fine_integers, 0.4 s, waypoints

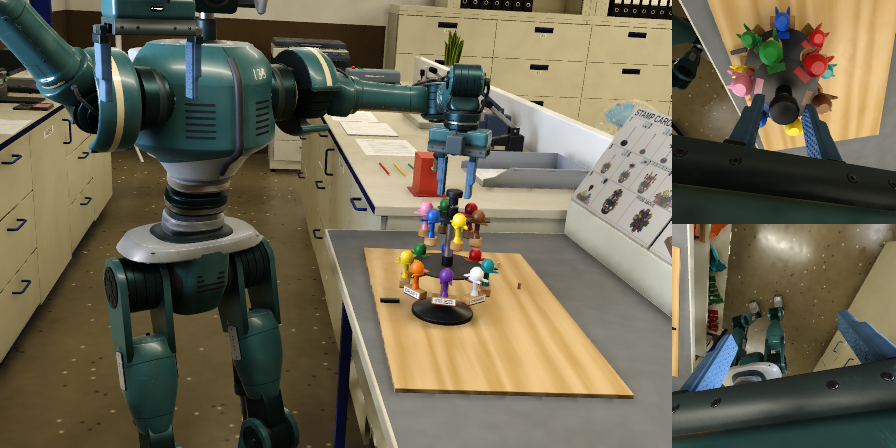R 388 -269 480, 0 0 -100, 0 -100 0, 110. L 371 354 266, 0 0 -100, 86 51 0, 41. Base. Camera 1334 -678 621, -75 58 -30, 60 80 5
38820,-26923,47967,-31410,2,5,11000,37056,35394,26586,15610,27257,81,4147,0,0,0

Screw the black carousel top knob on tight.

38843,-26912,47970,-31412,-1,5,11000,37060,35361,26590,15260,27503,38,4147,-6,-3,1
